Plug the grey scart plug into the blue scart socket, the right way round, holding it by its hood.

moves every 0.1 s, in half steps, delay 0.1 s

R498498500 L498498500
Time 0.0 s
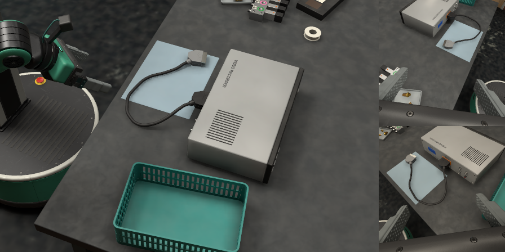C550 R453706460564568535551496414110e337716441 L521698621503565424400504499110e452709709

R501502508496496499500
R509508519487492496500
R520514535475484494500
R532522553462476494500
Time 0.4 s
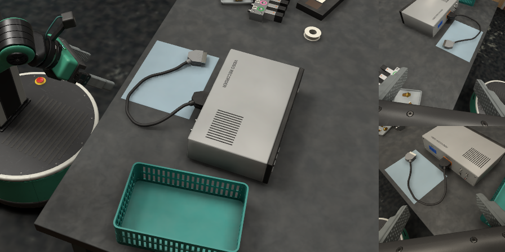C550 R455708465564570532557486419110e340716442 L521698621503565424400504499110e453709709

R540528566456468494500
R545534571450464493500
R546536575448462493500
R546538577449460497500
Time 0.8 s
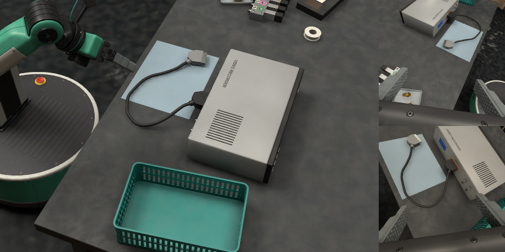C550 R465715480560577522573457448110e354717444 L522698621503565424400504499110e453709709

R548538575451458499500
R548540577451458499500e584504528
R548540577451458500500e585502532
R548540575452456504500e587494533
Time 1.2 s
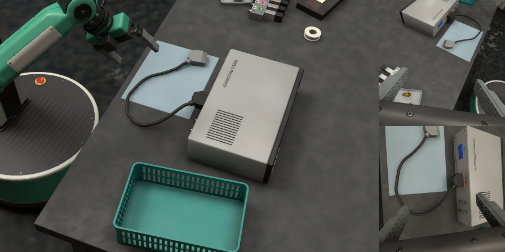C550 R475724496556582512582445487110e367718448 L522698621503565424400504499110e453709709

R548542575452456506500e588490537
R546544575454456506500
R548544575455454508500
R548544575455454512500
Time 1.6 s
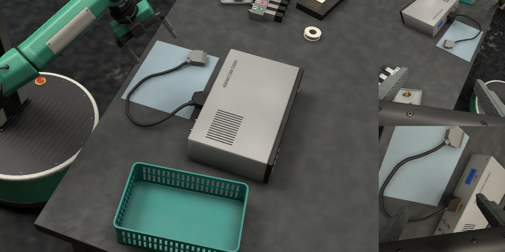C550 R487735515550586498579455541110e391714459 L522698621503565424400504499110e452709709

R548546575458454514500
R548546575460454513500
R545544571462456515500e575480570
R542542566464458516500e570482575
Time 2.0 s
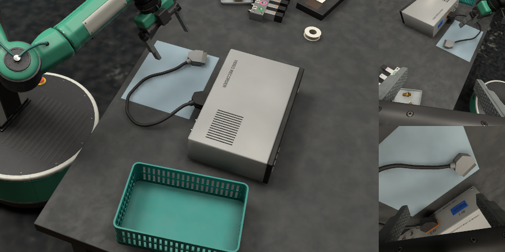C550 R498746532544589486561482577110e409709473 L522698621503565424400504499110e453709709

R534534553472466513500
R523524537481476509500
R509512519491486506500
R501502506
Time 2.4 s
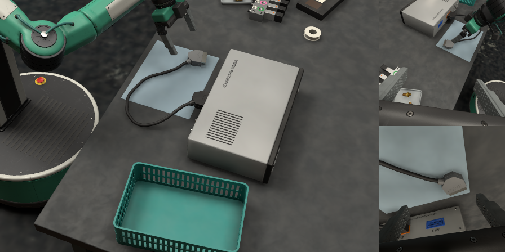C550 R504752541540590480545500589110e418706484 L522698622503565424400504499110e453709709

hold
hold
hold
hold
R496498499
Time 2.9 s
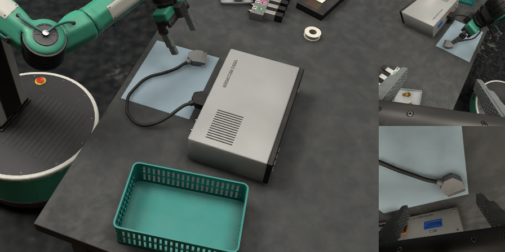C550 R504752541540590480545500589110e418706484 L522698621503565424400504499110e453709709

R494496499
hold
hold
R498500498500498500494
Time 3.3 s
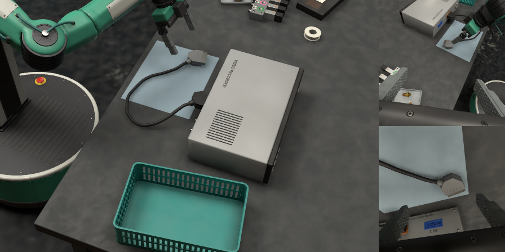C550 R503752541540590480545500589110e418706484 L522698621503565424400504499110e453709709

R502508500500492500500
R509518503500486498489
R513528506500478498500
R516534507500472500491
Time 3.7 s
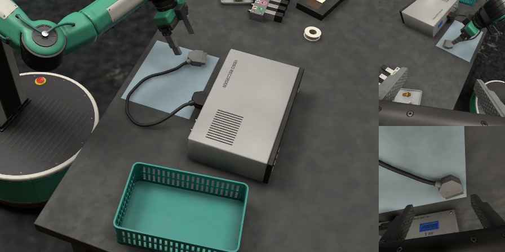C550 R506756541542589484535500594093e417707483 L522698621503565424400504499110e453709709

R519540507500472500500
R521544504500474500500
R518542501500482500500
R516536499500492500500e502518520
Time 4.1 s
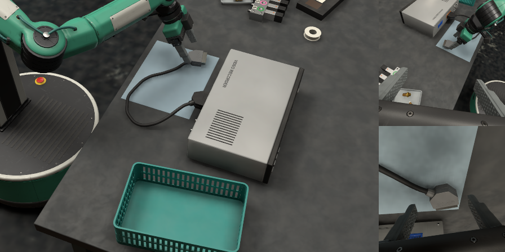C550 R511766543544590492518500598084e417709485 L522698621503565424400504499110e453709709

R514528498
R510522498
R504510497502500498500
hold
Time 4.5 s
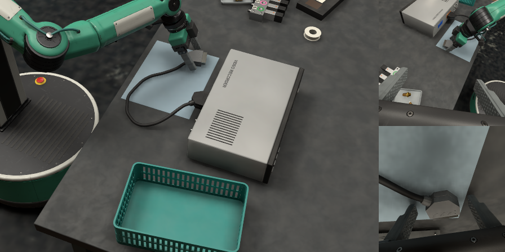C550 R513771542544590493516500599084e417711487 L522698621503565424400504499110e452709709

hold
R498498500
R498498500500500500460
R498498500500500500460
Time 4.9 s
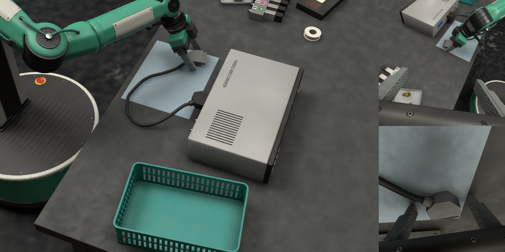C550 R513771542544589493516500599070e417711487 L522698621503565424400504499110e452709709

R498496498500500500460
R498498498500500500460
R498496498500500500490
R498482500500500500490
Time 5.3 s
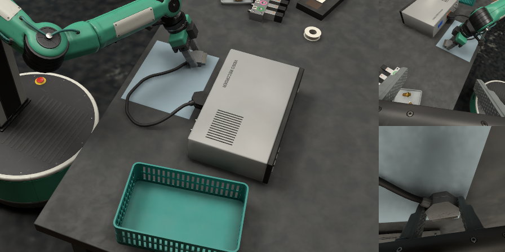C550 R513771542544590493516500599051e417711487 L522698621503565424400504499110e452709709

R497466496500500500490
R496454478500506500500
R494450456500512500500
R493468428500518500500
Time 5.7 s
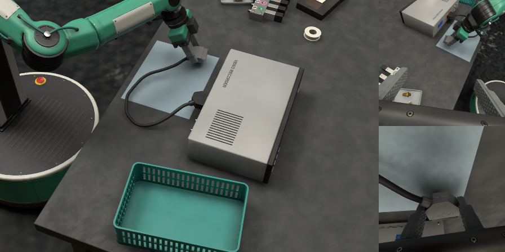C550 R513762538544590491521500598051e417707483 L522698621503564424400504499110e452709709

R494488410500522500500
R502500418500520500500e486502480
R512500441500514500500e495504497
R518500464
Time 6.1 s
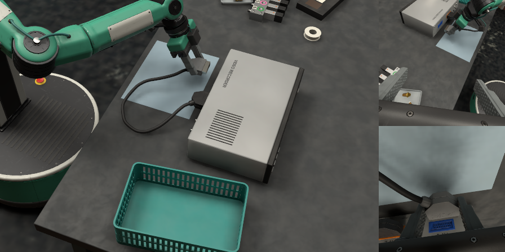C550 R515761521542590485535499594051e414706478 L522698621503565424400504499110e452709709

R521498482
R511496494
R502496498
hold
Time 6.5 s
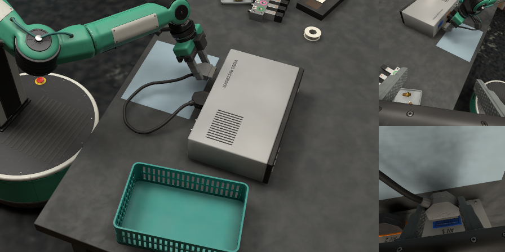C550 R518761519542590485535499594051e415705479 L522698621503565424400504499110e452709709

hold
R504498497
R511500494
R513498494
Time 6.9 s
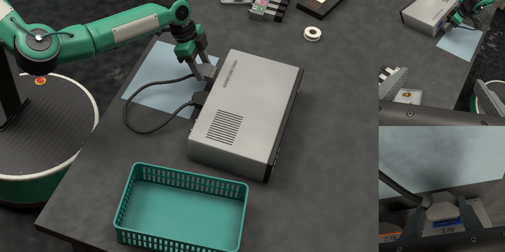C550 R519762518542590485535499594051e416705480 L522698621503565424400504499110e452709709

R513498494
R511498496
R507498495
R507496495
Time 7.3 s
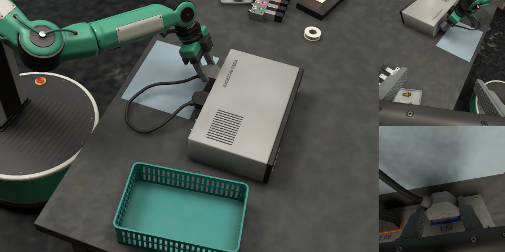C550 R522762517542590485535499594051e417705481 L522698621503565424400504499110e452709709

R507496495
R507496495498500498500
hold
hold
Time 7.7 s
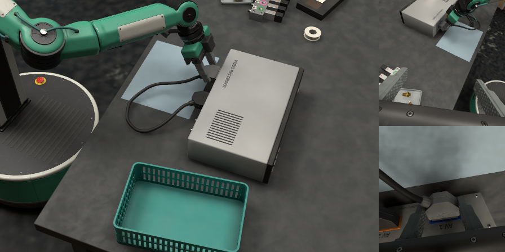C550 R523762517541590484536500593051e418704483 L522698621503565424400504499110e452709709

hold
R505498495
R511498492499500496500
R513498492
R515498491497498496500
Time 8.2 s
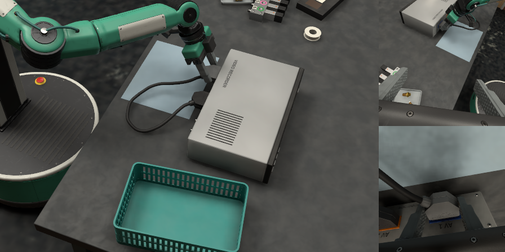C550 R524762517542590484536500593051e418704483 L521698622503564424400504499110e453709709

R518500489497498494500
R520500488 L500500498
R524500486
R526498485
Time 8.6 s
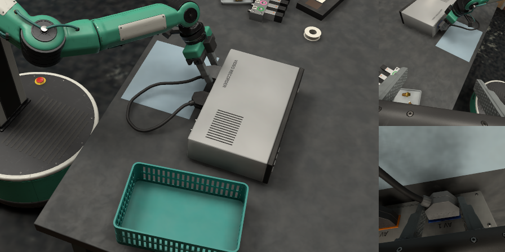C550 R525762516542589484535500594051e419703484 L521698622503564424400504499110e453709709

hold
R516498489
hold
hold
R505498493499500496500
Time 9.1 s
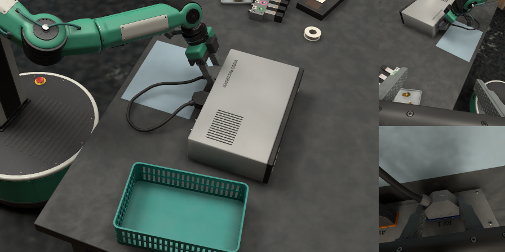C550 R526762516542589484535500594051e419703485 L521698621503564424400504499110e453709709

R497498496500500498500
R492498499500500500500
R490498502
R490498502
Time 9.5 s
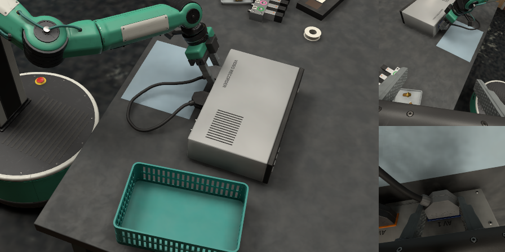C550 R526762516542589484535500594051e419703483 L522699621503565424400504499110e453709709

R488498502500500502500
hold
hold
R488498502502500502529
L496496501
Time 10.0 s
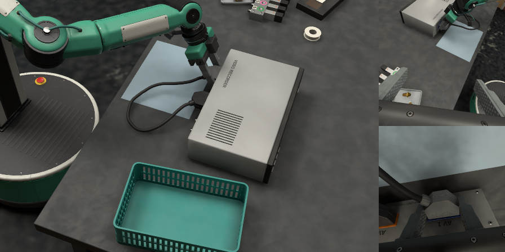C550 R526762516542589484535500594051e419703483 L522698621503565424400504499110e452709710

hold
hold
L500500498
R500500500
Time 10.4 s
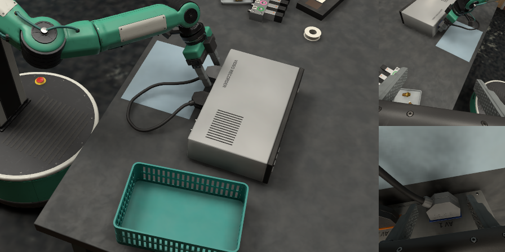C550 R525762516542590485535499594080e418703483 L521698621503565424400504499110e452709709

R494490499
R486476502
R479462506 L494496499
R473448509
